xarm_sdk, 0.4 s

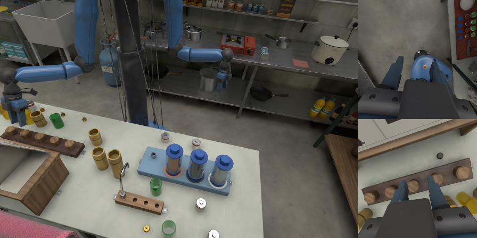R 231 -667 184, 24 -24 -94, -72 -69 -1, 42. L 341 451 151, 8 3 -100, 43 -90 0, 56. Base. Camera 1162 -319 925, -62 35 -70, 44 89 6
right.set_servo_cartesian([231.0, -666.9, 183.9, -179.4, -19.7, -46.3])
right.set_gripper_position(378)
left.set_servo_cartesian([341.1, 450.5, 151.0, 179.8, -5.1, 25.4])
left.set_gripper_position(504)
base.move(0.0, 0.0, 0.0)

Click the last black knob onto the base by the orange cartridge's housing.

right.set_servo_cartesian([213.1, -745.9, 137.0, -180.1, -19.8, -52.4])
left.set_servo_cartesian([341.2, 451.0, 150.7, 179.8, -5.0, 25.4])
base.move(0.1, 0.1, 0.0)
